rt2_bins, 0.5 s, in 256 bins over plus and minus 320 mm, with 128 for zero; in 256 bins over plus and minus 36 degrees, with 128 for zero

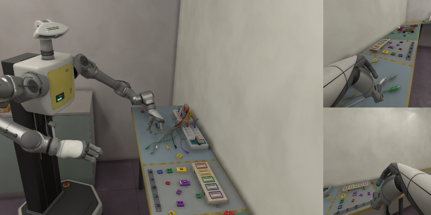R 537 -419 281, 43 60 -67, 90 -22 38, 8, tips 17 33 122, 19 68 124, 7 46 80, -11 44 71. L 616 135 78, -9 -41 -91, -97 25 -2, 9, tips 17 -33 122, 18 -69 124, 7 -47 80, -11 -43 71. Base. Camera 967 -1196 901, -21 88 -42, 97 25 5

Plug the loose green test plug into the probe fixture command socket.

0 128 128 128 128 128 128 235 128 128 128 128 128 128 128 128 128 128 128 128 126 124 112 117 134 131 233 128 128 128 128 128 128 128 128 128 128 128 128 128 128 128
